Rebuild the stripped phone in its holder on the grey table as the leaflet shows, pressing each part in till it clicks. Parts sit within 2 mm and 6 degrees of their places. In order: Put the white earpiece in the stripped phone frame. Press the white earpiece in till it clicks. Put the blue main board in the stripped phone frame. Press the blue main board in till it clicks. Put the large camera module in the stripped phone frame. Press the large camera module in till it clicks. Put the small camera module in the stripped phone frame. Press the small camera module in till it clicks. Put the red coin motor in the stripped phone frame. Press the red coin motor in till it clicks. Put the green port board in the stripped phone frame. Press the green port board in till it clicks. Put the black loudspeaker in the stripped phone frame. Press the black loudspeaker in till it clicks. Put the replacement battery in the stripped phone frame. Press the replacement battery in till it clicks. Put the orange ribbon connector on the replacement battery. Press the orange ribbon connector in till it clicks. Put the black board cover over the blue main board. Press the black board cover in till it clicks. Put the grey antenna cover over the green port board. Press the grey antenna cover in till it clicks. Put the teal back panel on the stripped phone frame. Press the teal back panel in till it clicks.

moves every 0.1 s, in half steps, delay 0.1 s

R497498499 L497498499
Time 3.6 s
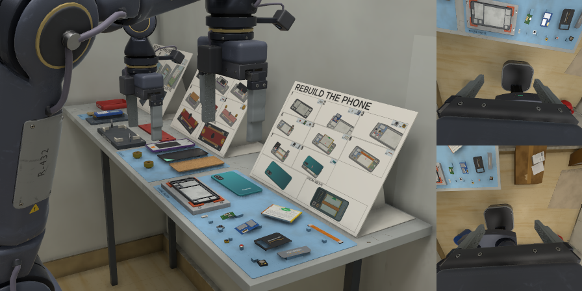C518 R506548417500600500554500416110e460504355 L461572495500600500554500416110e384503484

B503503500
B509510500
B518520500
B527530500
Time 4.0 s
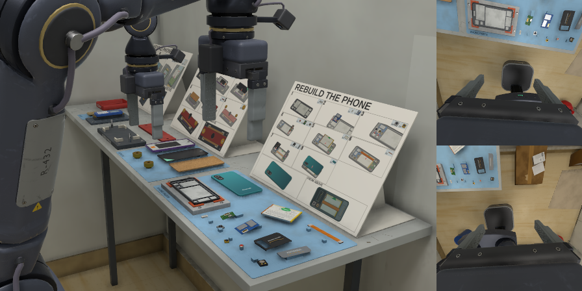C518 R506548420500600500554500416110e461504357 L462572497500600500554500416110e385503486

R499500507 L499502507 B534538500
B540543499
B544548499
B545550499
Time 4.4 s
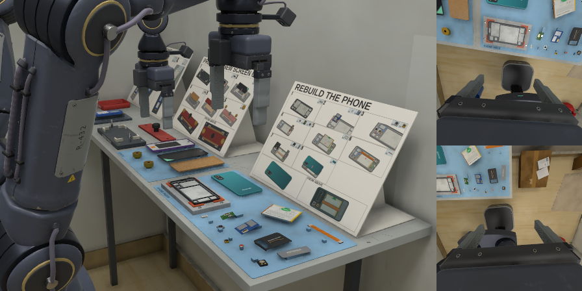C518 R510548441500600500554500416110e464504376 L465572519500600500554500416110e388504505

B543548500
B540544500
B536539500
B529531500
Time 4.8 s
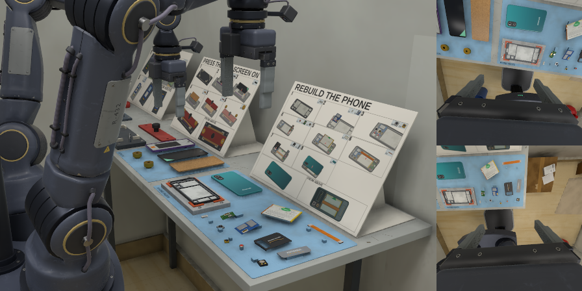C518 R514548468500600500554500416110e468504402 L470573545500600500554500416110e392503531

B520522500
B511512500
hold
hold
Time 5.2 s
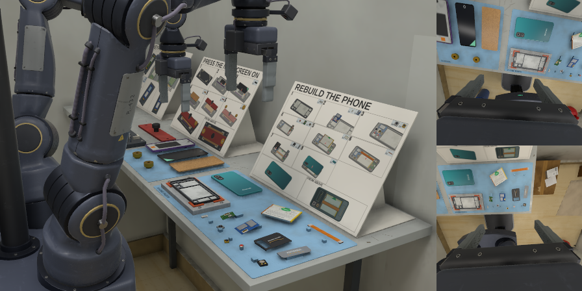C518 R515548478500600500554500416110e470504415 L471573556500600500554500416110e394503544

hold
hold
hold
hold
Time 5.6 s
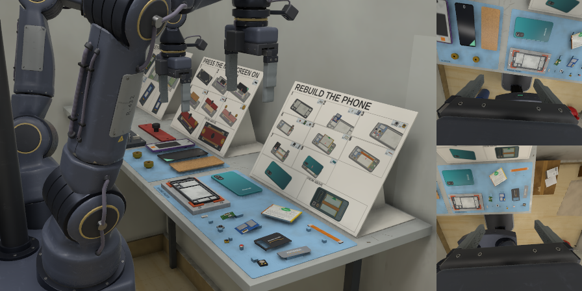C518 R516548478500600500554500416110e470504415 L472572555500600500554500416110e395503544

hold
R493508505500486500460 L481498512
R488518512500472500460 L464496527
R480532519500462500460 L439496546
R475542524500460500500 L425494558
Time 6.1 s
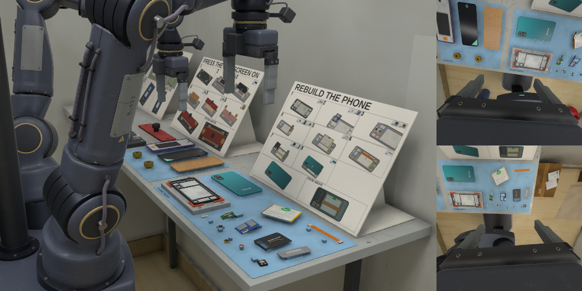C518 R515550479500600500562500421110e471504416 L468572558500600500554500416110e392503544

R471556530500458500460 L415494567
R470562530502460499460 L418494563
R470566530502458499460 L418494563
R471568530500458500460 L418494562
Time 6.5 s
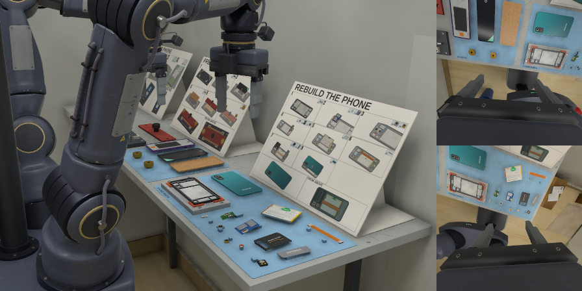C518 R510561485500600500582500442070e472504416 L453571571500600500554500416110e380503542

R473568529500460500460 L426494556
R473570529500460500466 L434494550
R474570526502458499500 L451496538
R474572526502458499500 L464496527
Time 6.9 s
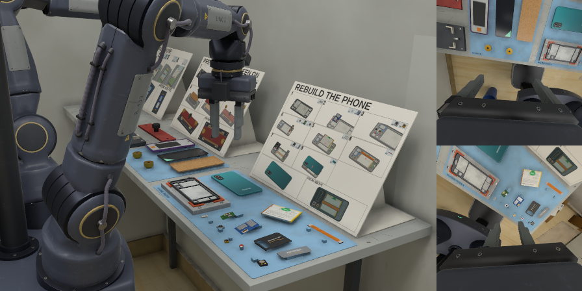C518 R504575491500600500595500468031e475505420 L438570583500600500554499416110e373504540

R476572525500460500500 L480498513
R477570523500460500500
R477572523500458500500
R478574520502458499500
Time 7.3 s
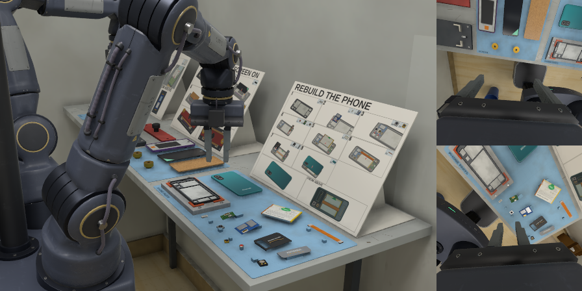C518 R500591497500600499600500498026e480507425 L433570587500600500554500416110e371504539

R480574519503460501500
R482574519503458501500
R483576516500458500500
R485574515500460500500 L499498498
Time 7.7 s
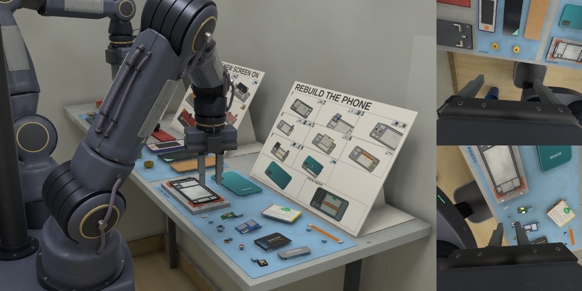C518 R496606501499600500596501527026e488510433 L433570587500600500554500416110e371504539

R490562511502466499500
R492550506502472499500
R496534500500484500500
R497524499
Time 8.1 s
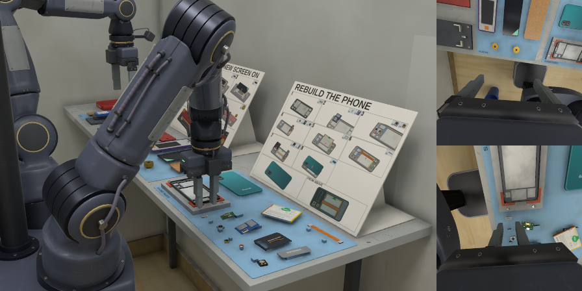C518 R494620504500600500586500550026e494515440 L433570587500600500554500416110e371504539

R499512498
R499502498502500499500
hold
R499498498
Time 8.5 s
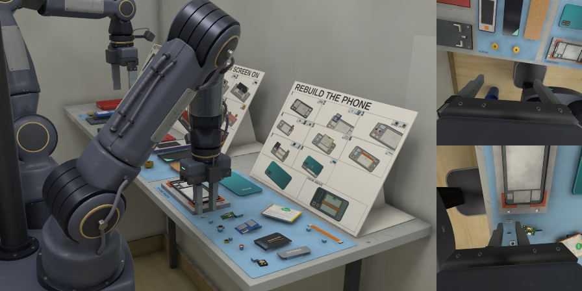C518 R493623504499600500585501553026e495516442 L433570587500600500554500416110e371504539

hold
hold
L498498496
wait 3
R499512498
R499524498499502498500
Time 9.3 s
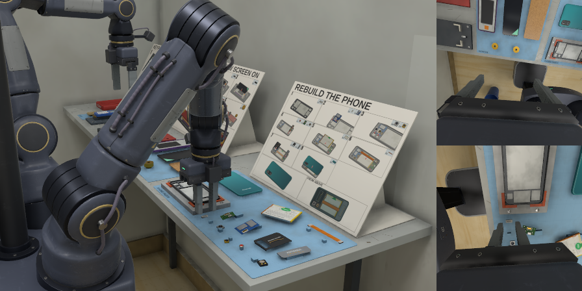C518 R493623504500600500585500553026e495516442 L433570586500600500554500416110e371504539

R499524498
R499516498
hold
hold
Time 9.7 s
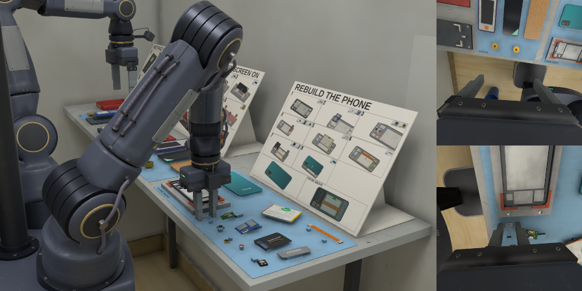C518 R493627504500600500585500552026e497517445 L433570586500600500554500416110e371504539

hold
R499502498500500500487
hold
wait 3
R499502498500500500496
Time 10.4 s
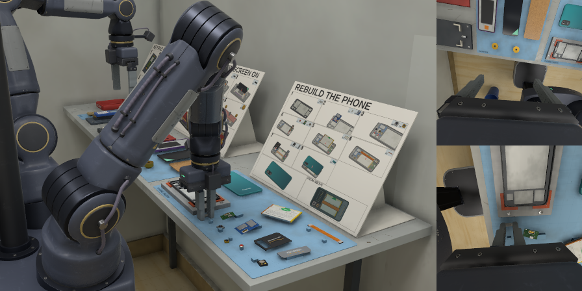C518 R493627504500600500585500552015e497517445 L433570586500600500554500416110e371504539

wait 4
R499488498
R499474503
R491464524
R482464549500502500500e499504524
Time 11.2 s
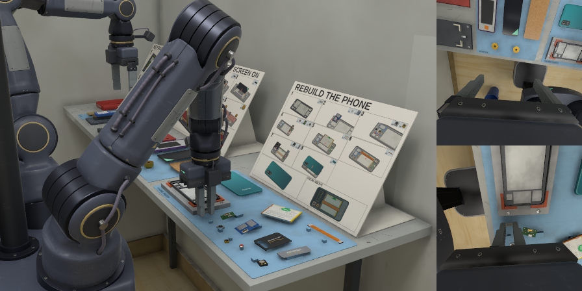C518 R493624505500600500585500552015e496517444 L433570586500600500554500416110e371504539

R470470578
R463476596500502500500
R460484604
R461490606502502499500
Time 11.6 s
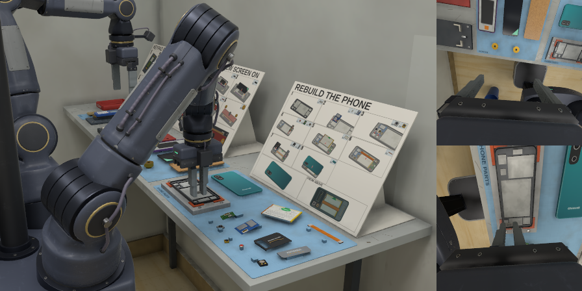C518 R487619521500600499586500551015e495519453 L433570586500600500554500416110e371504539

R461496608
R462500603502502499500
R466506589500502500500
R477510562
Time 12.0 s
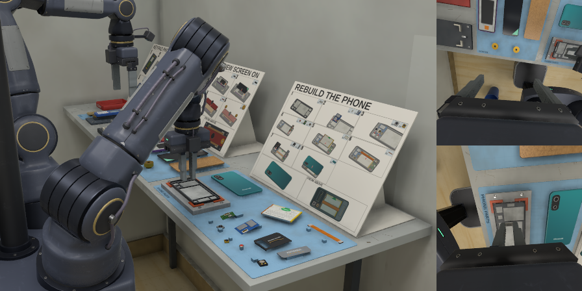C518 R480618544500600499587500550015e492525472 L433570587500600500554500416110e371504539

R488516533
R496516511
R500512500
hold
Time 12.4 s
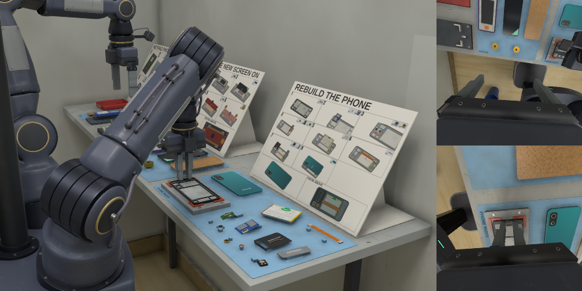C518 R477621550500600499587500549015e489530480 L433570586500600500554500416110e371504539

hold
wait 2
R500498496
R499496494
hold
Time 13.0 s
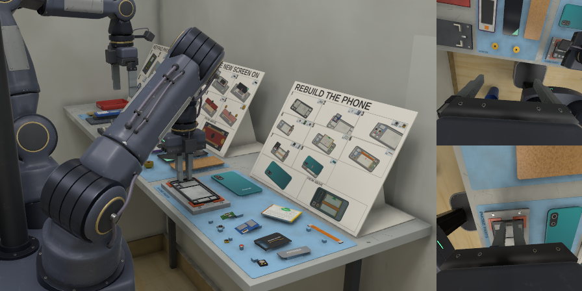C518 R477622550500600499587500550015e490530480 L433570587500600500554500416110e371504539

hold
hold
R499502498502504499500
R498506496502508499500
R498506496
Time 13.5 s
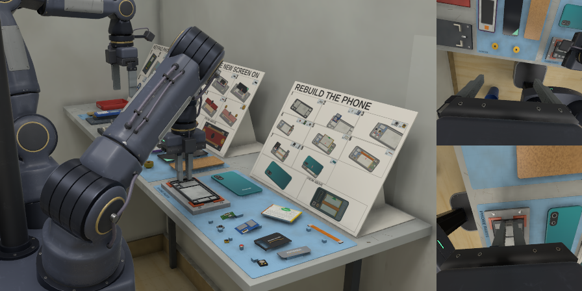C518 R477622550500600500587500549015e489530480 L433570587500600500554500416110e371504539

R498504496501502502510
R501502497501502502505
hold
R499498498500500500500
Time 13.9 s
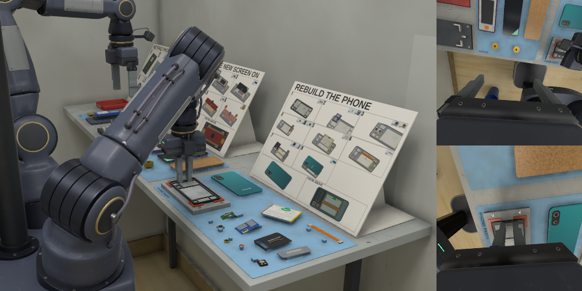C518 R477623550500600500589500546015e490530480 L433570587500600500554500416110e371504539

R498498496
hold
hold
hold
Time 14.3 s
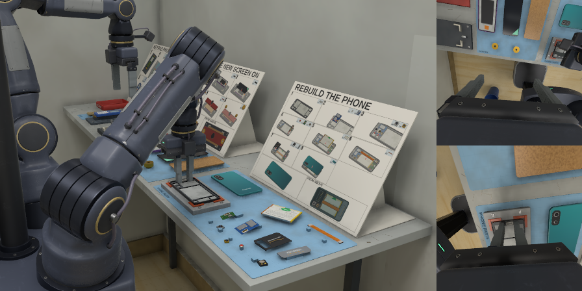C518 R477623550500600500589500546020e490530480 L433570586500600500554500416110e371504539

R499494498500496500500
R497490499500492500480
hold
hold
hold
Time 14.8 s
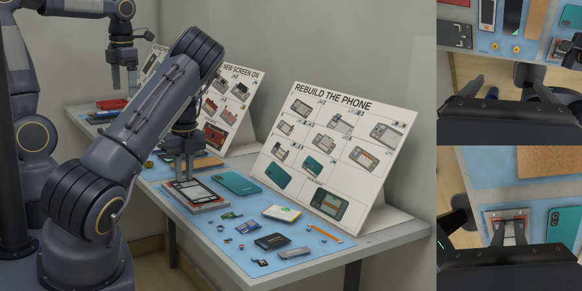C518 R477622550500600500587500549020e490530480 L433570586500600500554500416110e371504539

hold
hold
hold
R501504497
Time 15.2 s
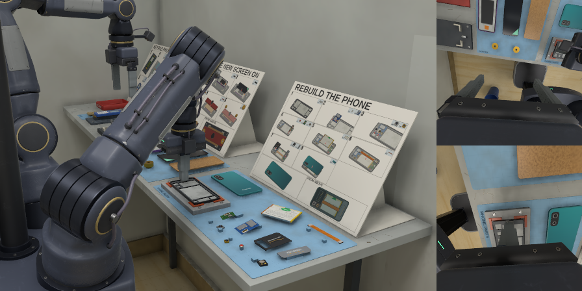C518 R477622550500600500587500549000e490530480 L433570586500600500554500416110e371504539

R501508497
R501510497
R498510496
hold
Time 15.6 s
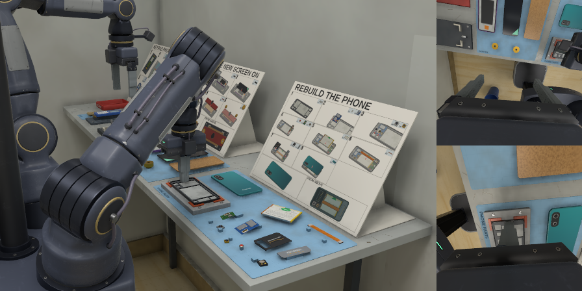C518 R477623550500600500587500549000e490530480 L433570586500600500554500416110e371504539

R498512496 L499498498
hold
hold
hold
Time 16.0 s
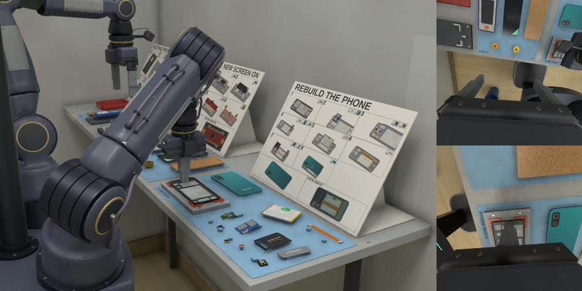C518 R477623550500600501587500549000e490530480 L433570586500600500554500416110e371504539

R498490496
R500474496499502498540
R506468484501512497540
R513478470503524497540
R522486456503534497540e505474461
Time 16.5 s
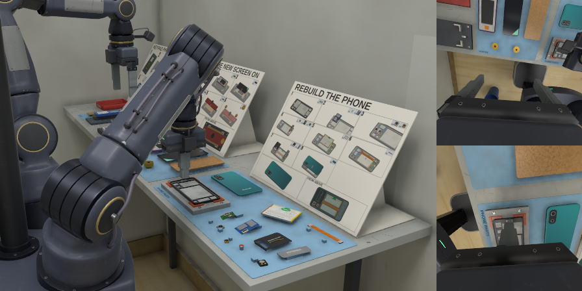C518 R478619549501600500589499546000e489528478 L433570587500600500554500416110e371504539

R530490448503538497536
R531492445505538496500
R530494444505538496500
R528496444505538496500
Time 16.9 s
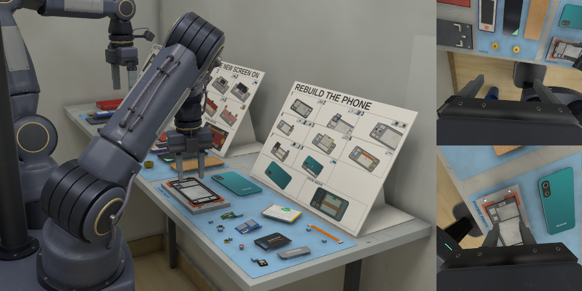C518 R483617539504600502597496522044e490522469 L433570586500600500554500416110e371504539

R530496444505538496500
R531496445505538496500
R529498446505538496500
R530500444506540498500
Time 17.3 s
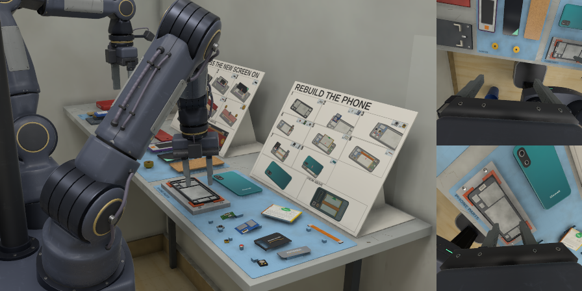C518 R490617528508600504600492495044e488516460 L433570586500600500554500416110e371504539

R530500444506538498500
R530500444507538497500
R528500444507538497500
R530500444507538497500
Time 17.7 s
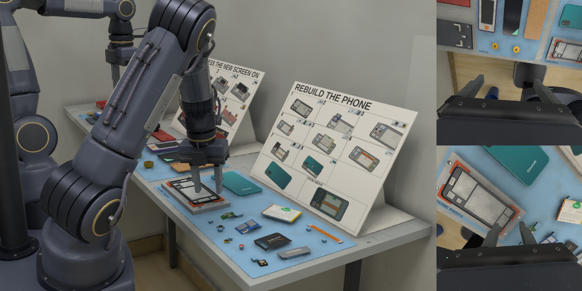C518 R496617517511599506594491467044e486512451 L433570586500600500554500416110e371504539

R531502445507538497500
R531502445507538497500
R531502445508538499500
R531502445508536499500
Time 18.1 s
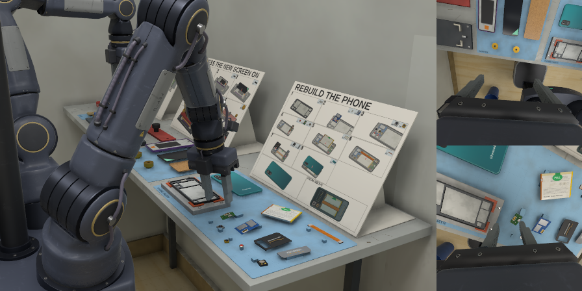C518 R502618506515599508581492442044e483508443 L433570586500600500554500416110e371504539

R530504444510538498500
R529506446510538498500
R529506446510538498500
R527506456508532499500
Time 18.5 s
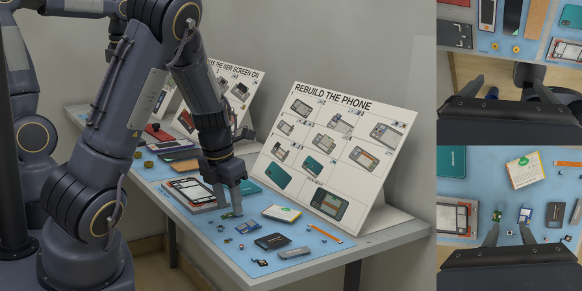C518 R508619495519598510563496422044e480506436 L433570586500600500554500416110e371504539

R521506467506526499500
R512512482504514498500
R504516494
R500512500500500500500
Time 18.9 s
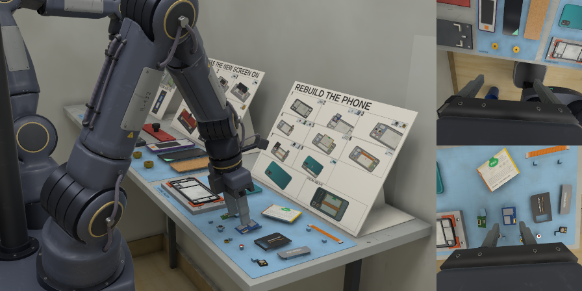C518 R513620488521597511547500412044e479506433 L433570586500600500554500416110e371504539

hold
hold
R499498498
R499500498
R504510500497502497500
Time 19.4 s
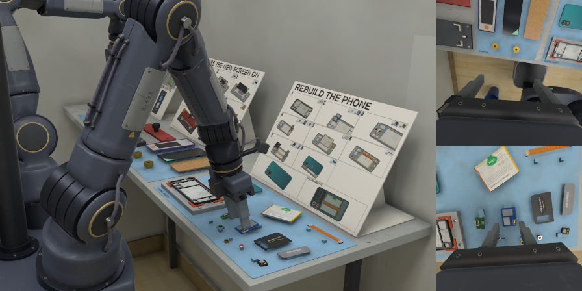C518 R513622488521597511547500412044e480506434 L433570586500600500554500416110e371504539

R507520501493502494500
R506520504
R503516501
hold
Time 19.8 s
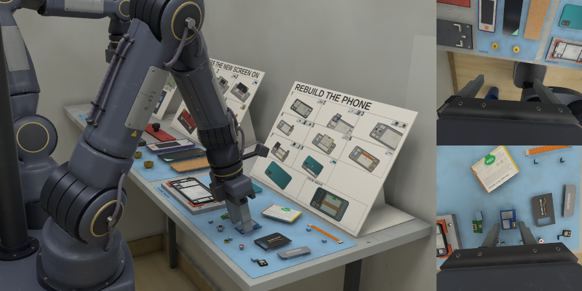C518 R514625489524597508547496412044e481507439 L433570586500600500554500416110e371504539

hold
hold
R499498498500500500487
hold
hold
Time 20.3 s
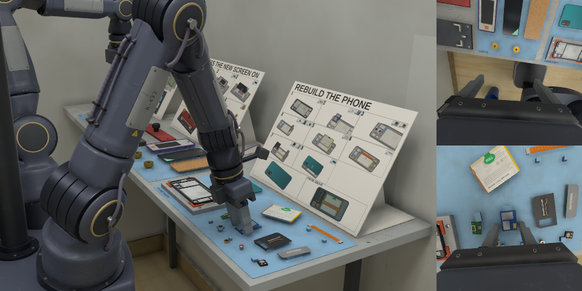C518 R515626489524597508547496412044e482508440 L433570586500600500554500416110e371504539

hold
R499500498500500500497
hold
hold
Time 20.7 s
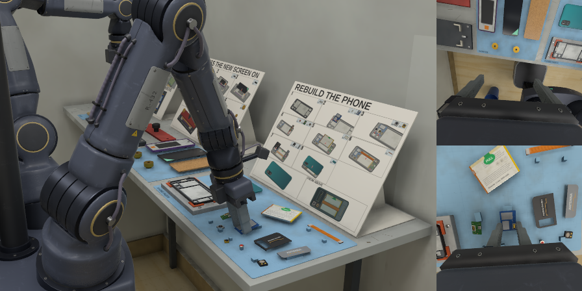C518 R515626489524597508547496412030e482508440 L433570586500600500554500416110e371504539

hold
R499500498500500500514
hold
hold
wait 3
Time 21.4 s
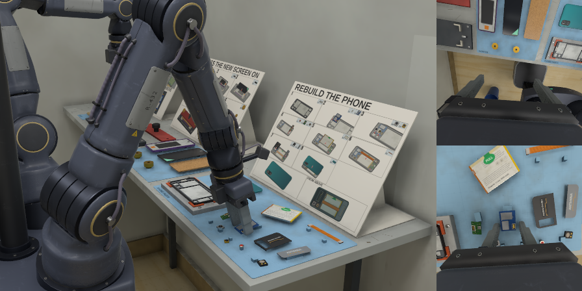C518 R515626489523597508547496412044e482508440 L433570586500600500554500416110e371504539

R497494499
R495484498
R492478497
R492476497
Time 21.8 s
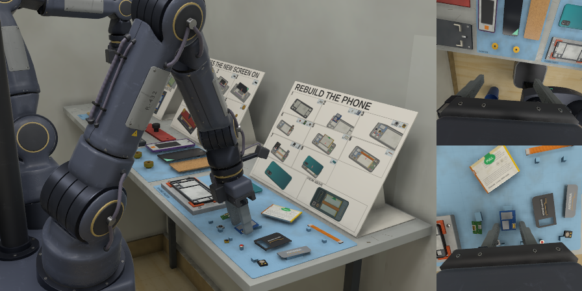C518 R514625489524597508547496412044e481507439 L433570586500600500554500416110e371504539

R495482498
hold
R499498498
hold
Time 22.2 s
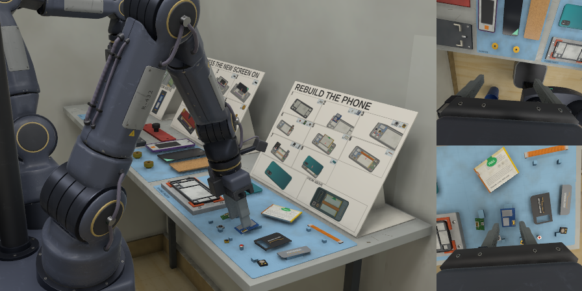C518 R513622489524597508547496412044e480506436 L433570586500600500554500416110e371504539

hold
R500512500502504499500
R503524503502506499500
R503524503
R503514501
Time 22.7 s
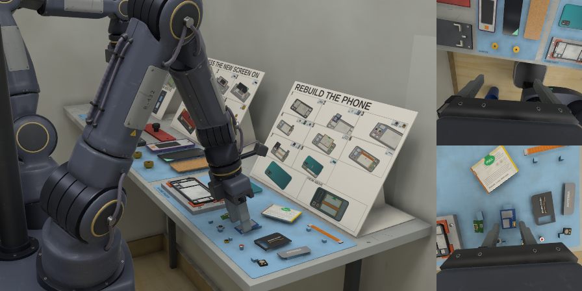C518 R514625489524597508544496410044e481507439 L433570586500600500554500416110e371504539

R501508497
hold
hold
R500498500500500500487
hold
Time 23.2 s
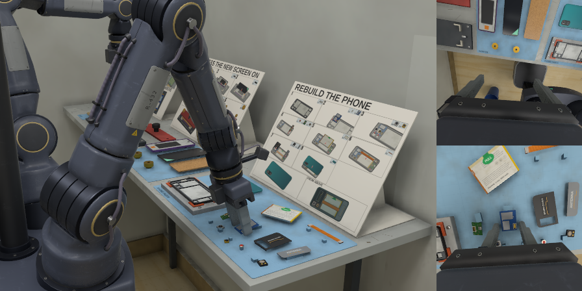C518 R514627489524597508544496410044e482508441 L433570586500600500554500416110e371504539

hold
hold
hold
hold
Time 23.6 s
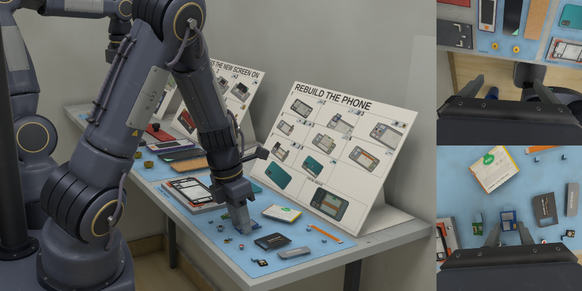C518 R514626489524597508544496410034e482508441 L433570586500600500554500416110e371504539

R499500498502500499495
hold
R498500496500500500500
hold
